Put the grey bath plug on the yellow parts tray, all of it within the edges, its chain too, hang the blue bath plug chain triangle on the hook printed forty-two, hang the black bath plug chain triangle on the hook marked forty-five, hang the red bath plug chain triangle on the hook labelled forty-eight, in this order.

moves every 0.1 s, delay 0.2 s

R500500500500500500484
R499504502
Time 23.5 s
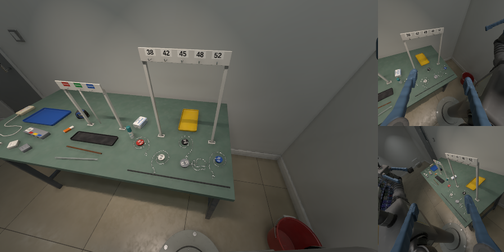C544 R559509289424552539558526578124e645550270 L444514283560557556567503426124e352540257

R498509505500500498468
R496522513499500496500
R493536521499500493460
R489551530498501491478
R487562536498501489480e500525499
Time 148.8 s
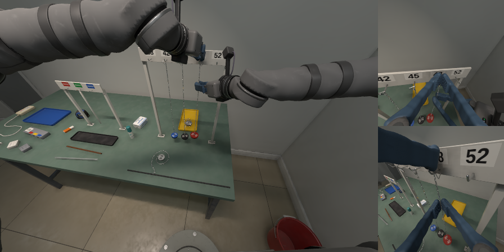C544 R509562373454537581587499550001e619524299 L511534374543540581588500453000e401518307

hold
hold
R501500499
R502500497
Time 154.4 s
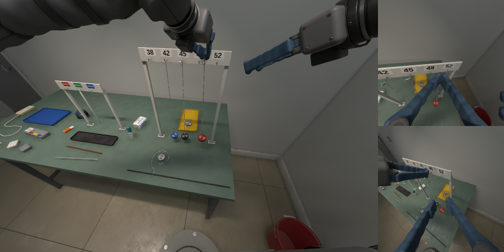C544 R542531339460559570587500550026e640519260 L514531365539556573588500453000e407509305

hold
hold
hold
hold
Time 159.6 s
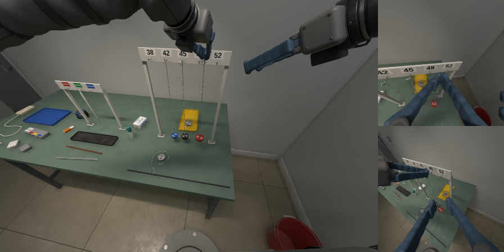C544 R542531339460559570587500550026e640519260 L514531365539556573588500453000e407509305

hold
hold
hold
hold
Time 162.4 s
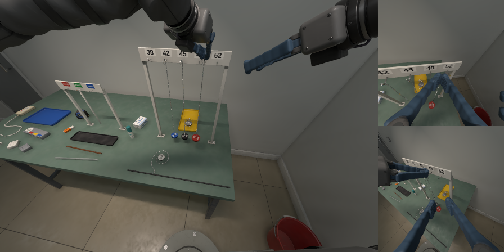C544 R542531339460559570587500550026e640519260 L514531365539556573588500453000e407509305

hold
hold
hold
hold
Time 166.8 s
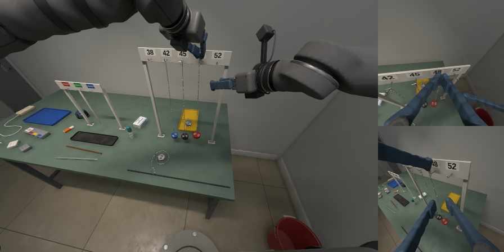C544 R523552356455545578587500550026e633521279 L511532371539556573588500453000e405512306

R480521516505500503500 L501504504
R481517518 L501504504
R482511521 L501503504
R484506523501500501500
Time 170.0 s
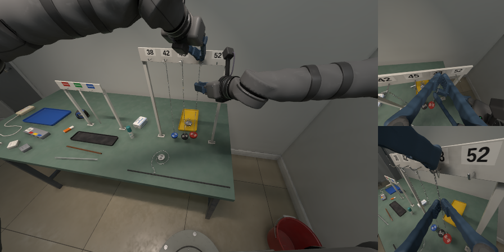C544 R509562373454537581587500550001e619524299 L511534373539556573588500453000e406513307

hold
hold
hold
hold
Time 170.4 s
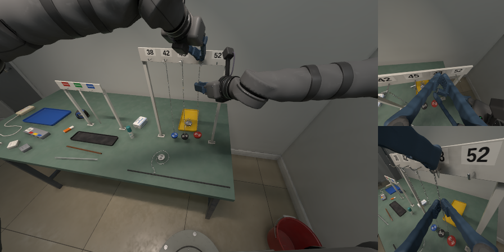C544 R509562373454537581587500550001e619524299 L511534373539556573588500453000e406513307

hold
hold
hold
hold
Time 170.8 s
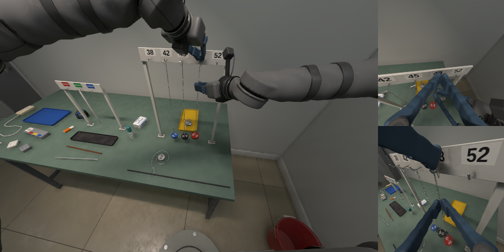C544 R509562373454537581587500550001e619524299 L511534373539556573588500453000e406513307

hold
hold
hold
hold
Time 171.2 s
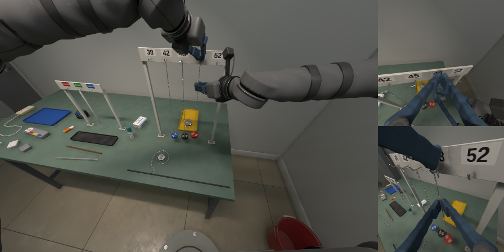C544 R509562373454537581587500550001e619524299 L511534373539556573588500453000e406513307

hold
hold
hold
hold
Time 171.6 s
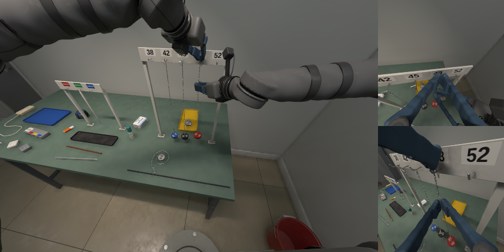C544 R509562373454537581587500550001e619524299 L511534373539556573588500453000e406513307

hold
hold
hold
hold
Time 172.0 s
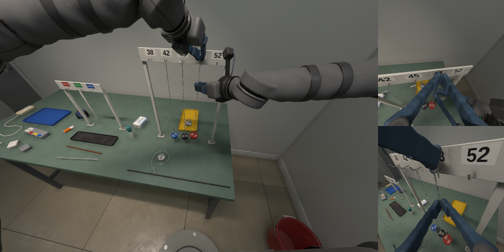C544 R509562373454537581587500550001e619524299 L511534373539556573588500453000e406513307

hold
hold
hold
hold
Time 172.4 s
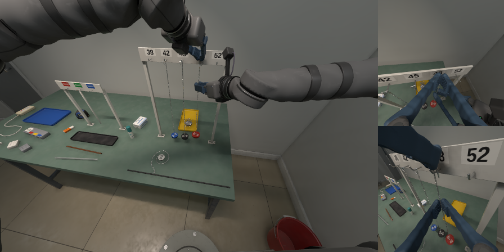C544 R509562373454537581587500550001e619524299 L511534373539556573588500453000e406513307

hold
hold
hold
hold
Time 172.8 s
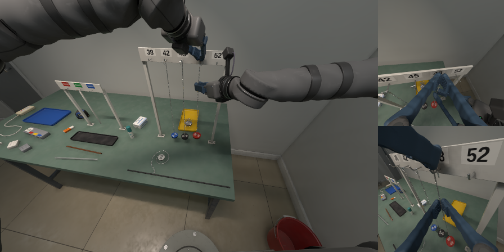C544 R509562373454537581587500550001e619524299 L511534373539556573588500453000e406513307

hold
hold
hold
hold
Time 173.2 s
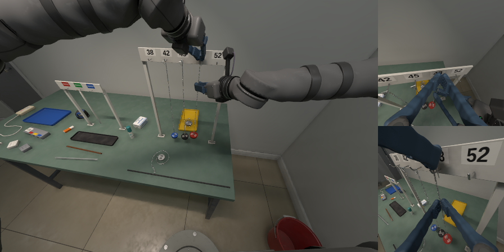C544 R509562373454537581587500550001e619524299 L511534373539556573588500453000e406513307

hold
hold
hold
hold
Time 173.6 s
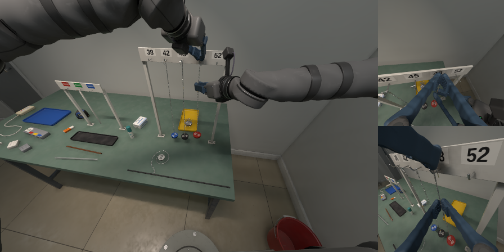C544 R509562373454537581587500550001e619524299 L511534373539556573588500453000e406513307

hold
hold
hold
hold
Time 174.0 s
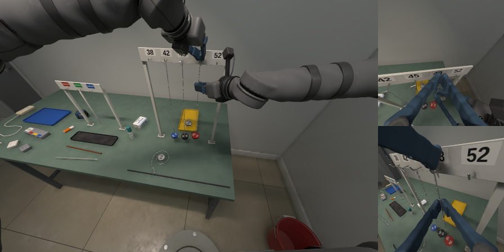C544 R509562373454537581587500550001e619524299 L511534373539556573588500453000e406513307

hold
hold
hold
hold
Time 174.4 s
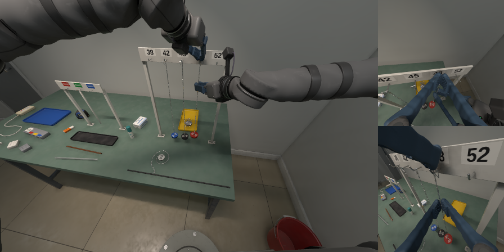C544 R509562373454537581587500550001e619524299 L511534373539556573588500453000e406513307

hold
hold
hold
hold
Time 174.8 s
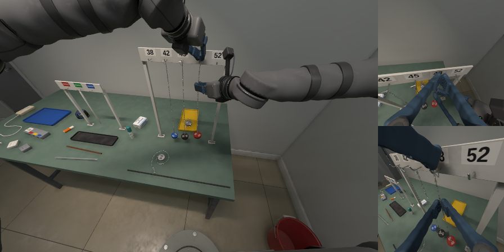C544 R509562373454537581587500550001e619524299 L511534373539556573588500453000e406513307

hold
hold
hold
hold
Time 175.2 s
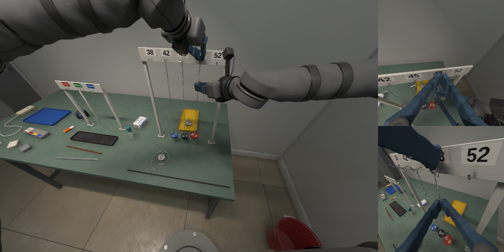C544 R509562373454537581587500550001e619524299 L511534373539556573588500453000e406513307

hold
hold
hold
hold
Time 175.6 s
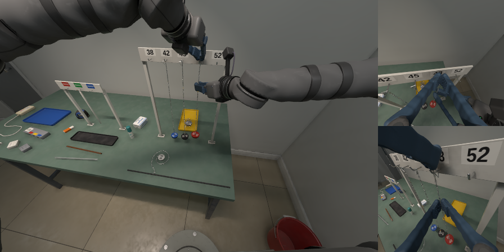C544 R509562373454537581587500550001e619524299 L511534373539556573588500453000e406513307

hold
hold
hold
hold
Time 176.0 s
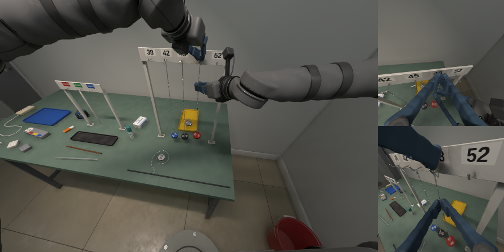C544 R509562373454537581587500550001e619524299 L511534373539556573588500453000e406513307

hold
hold
hold
hold
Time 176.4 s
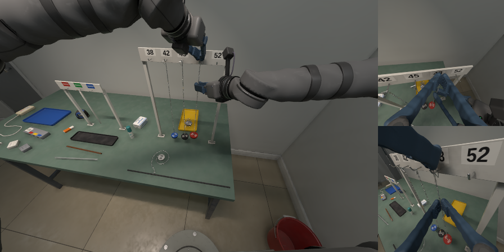C544 R509562373454537581587500550001e619524299 L511534373539556573588500453000e406513307

hold
hold
hold
hold
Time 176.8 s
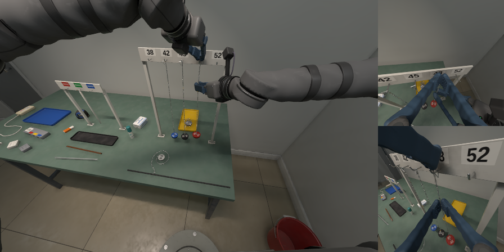C544 R509562373454537581587500550001e619524299 L511534373539556573588500453000e406513307

hold
hold
hold
hold
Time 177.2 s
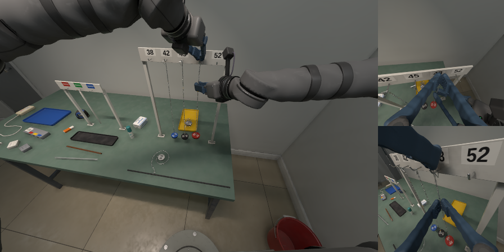C544 R509562373454537581587500550001e619524299 L511534373539556573588500453000e406513307

hold
hold
hold
R500500500500500500528
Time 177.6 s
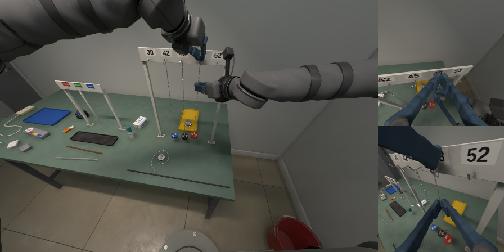C544 R509562373454537581587500550001e619524299 L511534373539556573588500453000e406513307

hold
hold
hold
hold
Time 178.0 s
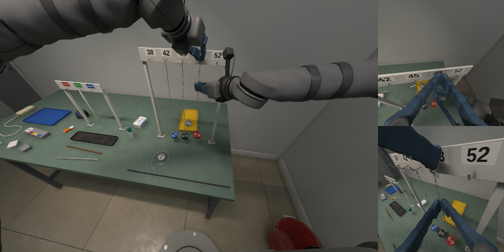C544 R509562373454537581587500550001e619524299 L511534373539556573588500453000e406513307

hold
hold
hold
hold
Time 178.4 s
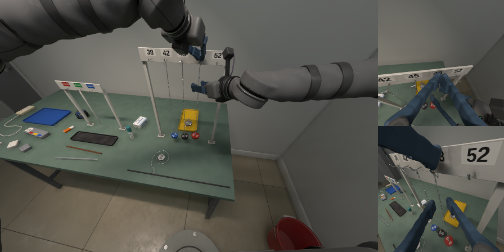C544 R509562373454537581587500550029e619524299 L511534373539556573588500453000e406513307

R501500498 L500500499
R502500495 L500499498
R505500488 L499498497
R508500482 L499496495
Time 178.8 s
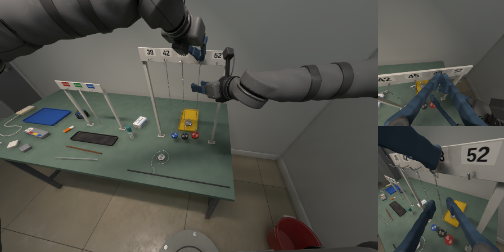C544 R509562372454537581587500550029e619524299 L511534373539556573588500453000e406513307

R510500478e512498487 L498495495
R511500476 L499494494
R510500475 L498495494
R510500476 L498496494
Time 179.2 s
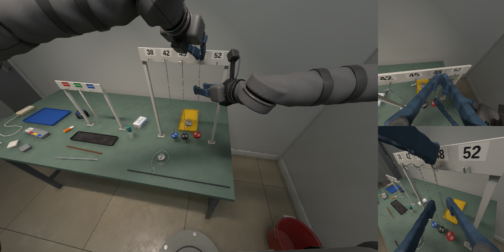C544 R512562367454537581587500550029e621525296 L511533372539556573588500453000e405513306

R508500480 L498497493
R506499486 L498498492
R503500492 L499499492
R502500496 L499499494
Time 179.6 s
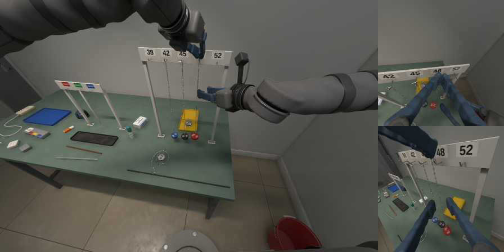C544 R515562359454537581587500550029e625525292 L510532370539556573588500453000e404512305

L500500496
L500500498
L500500499
hold
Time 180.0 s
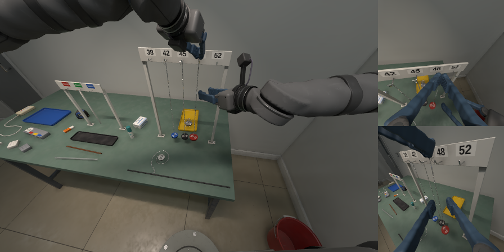C544 R515562358454537581587500550029e627525291 L510531368539556573588500453000e404511305

hold
hold
hold
hold
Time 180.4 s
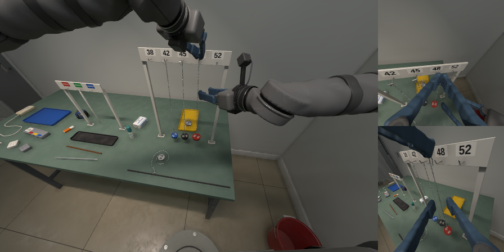C544 R515562358454537581587500550029e627525291 L510531368539556573588500453000e404511305

hold
hold
hold
hold
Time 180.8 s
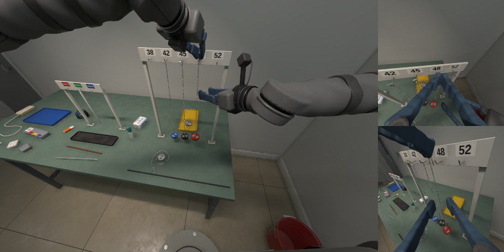C544 R515562358454537581587500550029e627525291 L510531368539556573588500453000e404511305

hold
hold
hold
hold
